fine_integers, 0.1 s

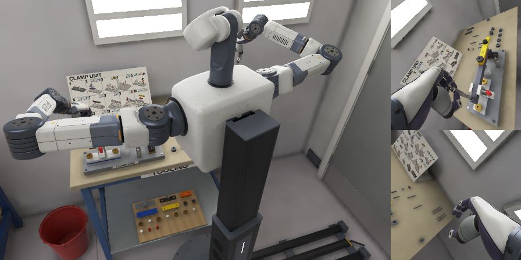R 450 -401 386, 0 -1 -100, 99 17 0, 36, tips 15 21 124, 24 72 125, 6 72 125, -10 40 66, -22 39 59. L 522 346 232, 2 -5 -100, -50 87 -5, 2, tips 18 -34 106, 18 -57 108, 6 -45 63, -10 -43 56, -22 -42 51. Base. Camera -554 495 1015, 64 -43 -63, -55 -84 2
44968,-40074,38555,20179,23991,-57,3560,1474,2147,12438,2379,7205,12520,648,7209,12539,-990,4044,6575,-2158,3887,5926,52227,34573,23188,-8097,30295,-768,186,1772,-3398,10594,1836,-5701,10849,637,-4467,6271,-1016,-4254,5581,-2192,-4181,5095,0,0,0

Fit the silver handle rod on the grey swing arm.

44950,-40081,38557,20179,23990,-56,3575,1476,2070,12437,2381,7201,12522,651,7203,12542,-993,4048,6577,-2133,3881,5927,52138,34618,22788,-8096,30295,-767,40,1767,-3629,10405,1952,-5107,10571,639,-4475,6272,-1065,-4209,5632,-2122,-4101,5156,-3,-12,-4
